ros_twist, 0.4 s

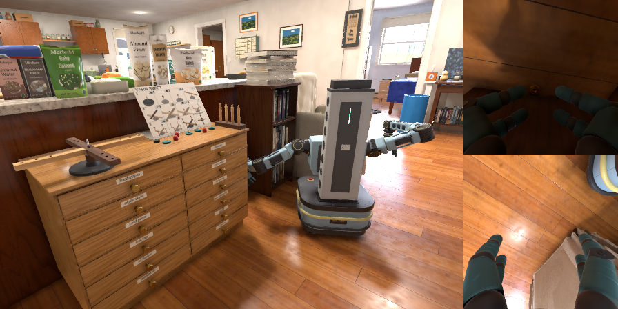R 322 -426 392, 0 0 -100, 0 100 0, 112, tips 19 -66 131, 19 66 131, -19 66 131, -19 -66 131. L 316 597 92, 13 -6 -99, 39 92 0, 35, tips 19 26 110, 19 -26 110, -19 -26 110, -19 26 110. Base. Camera -1543 416 1036, 93 15 -34, 15 -99 -3

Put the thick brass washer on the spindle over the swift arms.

right_twist: {linear: {x: 0.000, y: 0.000, z: 0.000}, angular: {x: 0.00, y: 0.00, z: 0.00}}
right_gripper: {position: 0.112}
right_thumb: {thumb_x: 0.000, thumb_y: 0.000, thumb_z: 0.000}
right_index: {index_x: 0.000, index_y: 0.000, index_z: 0.000}
right_middle: {middle_x: 0.000, middle_y: 0.000, middle_z: 0.000}
right_ring: {ring_x: 0.000, ring_y: 0.000, ring_z: 0.000}
left_twist: {linear: {x: 0.002, y: -0.008, z: -0.035}, angular: {x: 0.02, y: 0.07, z: -0.13}}
left_gripper: {position: 0.035}
left_thumb: {thumb_x: 0.000, thumb_y: 0.000, thumb_z: 0.000}
left_index: {index_x: 0.000, index_y: 0.000, index_z: 0.000}
left_middle: {middle_x: 0.000, middle_y: 0.000, middle_z: 0.000}
left_ring: {ring_x: 0.000, ring_y: 0.000, ring_z: 0.000}
cmd_vel: {linear: {x: 0.000, y: 0.000}, angular: {z: 0.000}}
